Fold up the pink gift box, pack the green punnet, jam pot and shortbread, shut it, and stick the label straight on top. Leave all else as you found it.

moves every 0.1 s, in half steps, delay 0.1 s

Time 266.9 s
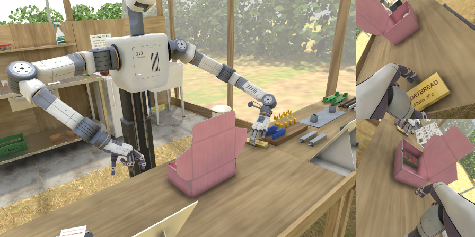C522 R443636459510599493598491519096t515488623i524604625m506606625r490540567l478539560e353544479 L598664558500600500565500576075t515498625i524408626m507408625r490460566l478461560e568583630

hold
hold
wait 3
L500498500
hold
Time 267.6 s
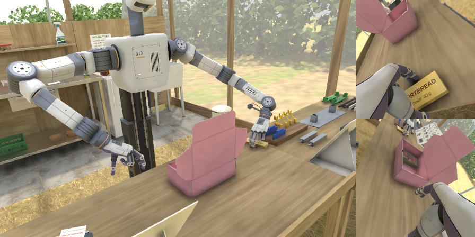C522 R443636459510599493598491519096t515488623i524604625m506606625r490540567l478539560e353544479 L598666558500600500565500576075t515498625i524408626m507408625r490460566l478461560e567585629

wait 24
Lt500496500i500503500m500505500
hold
Lm500505500
Lt500496500i500503500m500505500
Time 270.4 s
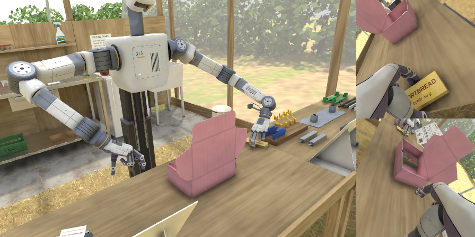C522 R443636459510599493598491519096t515488623i524604625m506606625r490540567l478539560e353544479 L598666558500600500565500576070t515496625i524411626m507412625r490460566l478461560e567585629

Lm500505500
Lt500496500m500505500
Lt500496500i500503500m500505500
Lm500505500
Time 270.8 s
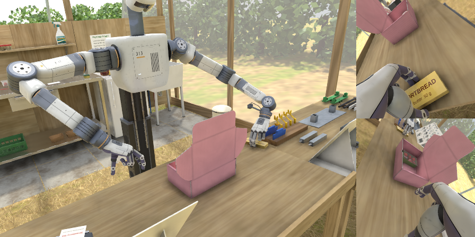C522 R443636459510599493598491519096t515488623i524604625m506606625r490540567l478539560e353544479 L598666558500600500565500576061t515492625i524413626m507418625r490460566l478461560e567585629

Lt500496500i500503500m500505500
Lt500496500i500503500m500505500
Lt500496500i500504500m500505500
Lt500501500i500504500m500502500
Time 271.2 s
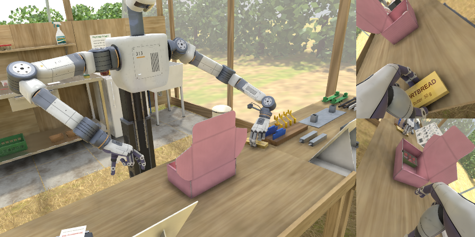C522 R443636459510599493598491519096t515488623i524604625m506606625r490540567l478539560e353544479 L598666558500600500565500576052t515488625i524417626m507424626r490460566l478461560e567585629

Li500505500m500500499
Li500506500
Li500506500
Li500507499
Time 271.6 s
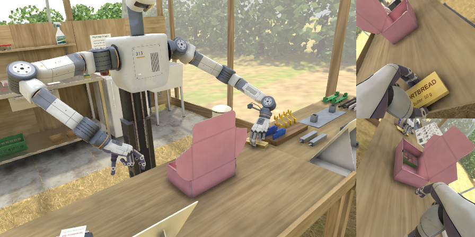C522 R443636459510599493598491519096t515488623i524604625m506606625r490540567l478539560e353544479 L598666558500600500565500576050t515489625i524423626m507424625r490460566l478461560e567585629

Li500504500
Lt500494499i500502499m500501500l501500499
Lt500489499i499503499m500503500r500500497l501500497
Li499504499
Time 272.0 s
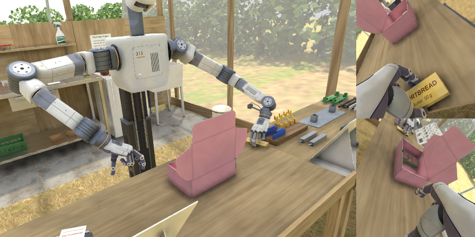C522 R443636459510599493598491519096t515488623i524604625m506606625r490540567l478539560e353544479 L598666558500600500565500576048t515489625i524427626m507425625r490460566l478461560e567585629

Lt501491499i499507499m500504499r500500497l501500497
Lm500505499r500500497l501499497
hold
Lt501491499m499504499r500500497l500500498
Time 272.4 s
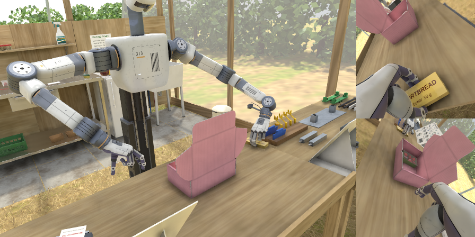C522 R443636459510599493598491519096t515488623i524604625m506606625r490540567l478539560e353544479 L598666558500600500565500576046t515487624i524427625m507426625r490460562l479461556e567585629

Lr500499497l500500498
hold
Lr500499498l500499498
hold
hold
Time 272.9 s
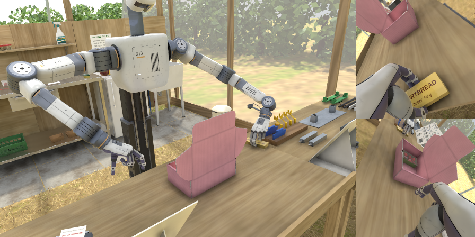C522 R443636459510599493598491519096t515488623i524604625m506606625r490540567l478539560e353544479 L598666558500600500565500576046t515487624i523427625m506426625r490459558l479460552e567585629

Lr500499499l500499499
L500488500
L500464500
L500438498r499499499
L502422494
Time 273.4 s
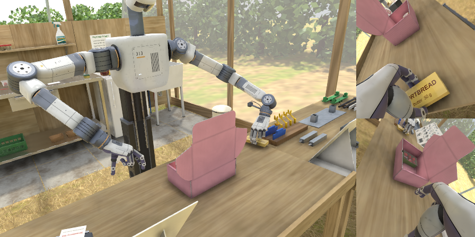C522 R443636459510599493598491519096t515488623i524604625m506606625r490540567l478539560e353544479 L598662558500600500565500576046t515487624i523427625m506426625r490458557l478459551e568584631

L505426472500502500500
L512444434
L517464401500504502500
L519474389502504502500
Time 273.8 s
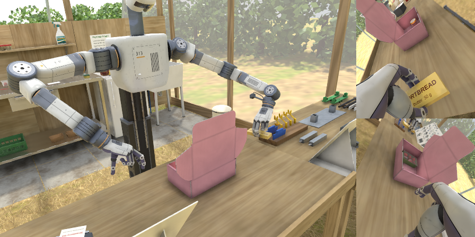C522 R443636459510599493598491519096t515488623i524604625m506606625r490540567l478539560e353544479 L599649550500600499566500575046t515487624i523427625m506426625r490458556l478459551e570579630

L519474387502506500500
L517472389
L511472400500504498500
L502474416500504498500
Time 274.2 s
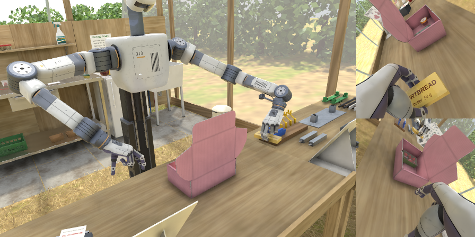C522 R443636459510599493598491519096t515488623i524604625m506606625r490540567l478539560e353544479 L603643527499600500568500573046t515487624i523427625m506426625r490458556l478459551e571580606

L483482452500506498500e499488464
L454492503e507506546
L431498546498504500500e509518604
L414500566498504502500e505516620
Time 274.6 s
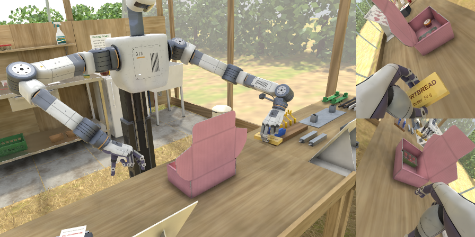C522 R443636458510599493598491519096t515488623i524604625m506606625r490540567l478539560e353544479 L598640521501600501571499571046t515487624i523427625m506426625r490458556l478459551e571579597

L406498565500504502500
L401500545500504500500
L398500517500504500500
L396500489500506502500
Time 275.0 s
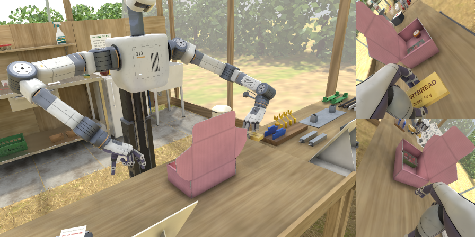C522 R443636459510599493598491519096t515488623i524604625m506606625r490540567l478539560e353544480 L579640531501600500573499569046t515487624i523427625m506426625r490458556l478459551e572581619

L393500471
L395500461500504502500
L397500453500504500500
L406502439500506500500
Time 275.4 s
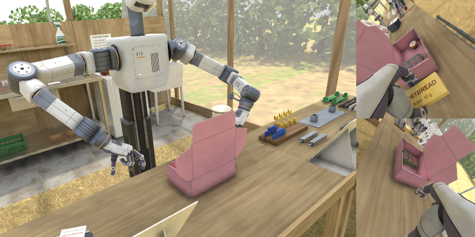C522 R443636459510599493598491519096t515488623i524604625m506606625r490540567l478539560e353544479 L558640525500600500575500566046t515487624i523427625m506426625r490458556l478459551e570584620

L416502422e484524424
L424502416500504502500e482520414
L424502416500504500500t500490499m501503499r500499499
L424502416498506500500
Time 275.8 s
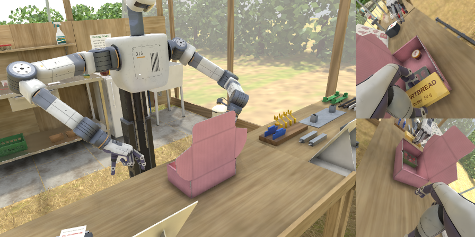C522 R443636459510599493598491519096t515488623i524604625m506606625r490540567l478539560e353544479 L541641510500600501577500564046t515487624i523427625m506426625r490458556l478459551e567589606

L422502416
L422502416500504500500
L422502416500504500500
L424502414500506500500
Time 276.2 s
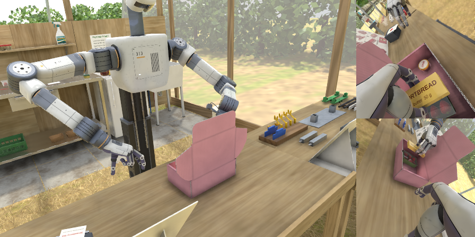C522 R443636459510599493598491519096t515488623i524604625m506606625r490540567l478539560e353544479 L525641493500600501579500561046t515487624i524427625m507426625r490457556l478459551e560592588

L430502424
L457500451
L484500484498500500500
hold
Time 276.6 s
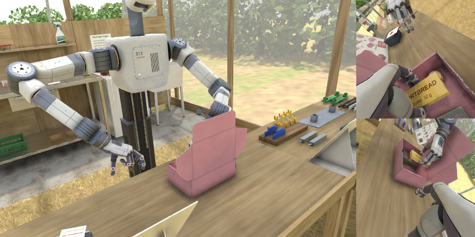C522 R443636459510599493598491519096t515488623i524604625m506606625r490540567l478539560e353544479 L514642480500600501580499560046t515487624i524427625m507426625r490457556l478459551e550592572

hold
hold
hold
hold
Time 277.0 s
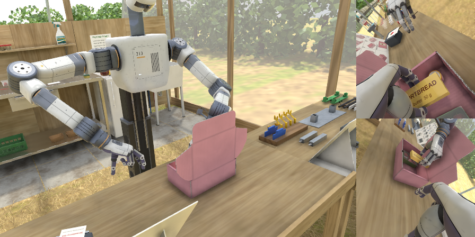C522 R443636459510599493598491519096t515488623i524604625m506606625r490540567l478539560e353544479 L514642480500600500580500560046t515487624i524427625m507426625r490457556l478459551e550593572

L500500498
hold
Lt502490500m499504499
hold
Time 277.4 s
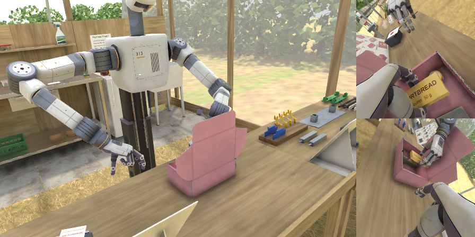C522 R443636459510599493598491519096t515488623i524604625m506606625r490540567l478539560e353544479 L514642480500600500580500560046t515487624i524427625m507426625r490457556l478459551e550593572

hold
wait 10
Lt500490499
hold
hold
